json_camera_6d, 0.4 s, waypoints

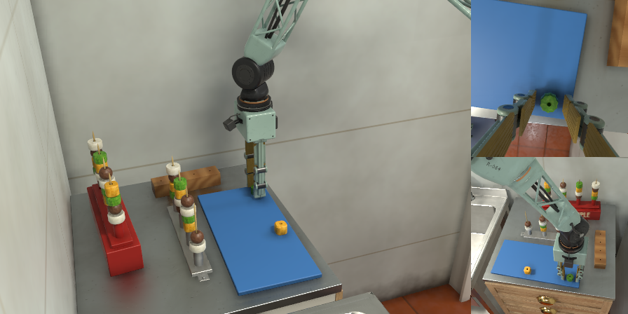R 58 77 1458, 4 88 47, -28 -44 85, 52. Camera 1689, -3 -88 -47
{"arm": {"position": [0.058, 0.077, 1.458], "rotation": [-0.959, 0.163, -0.231, -0.280, -0.439, 0.854], "gripper": 0.052}}

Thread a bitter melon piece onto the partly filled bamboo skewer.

{"arm": {"position": [0.058, 0.080, 1.460], "rotation": [-0.959, 0.159, -0.232, -0.280, -0.442, 0.852], "gripper": 0.052}}
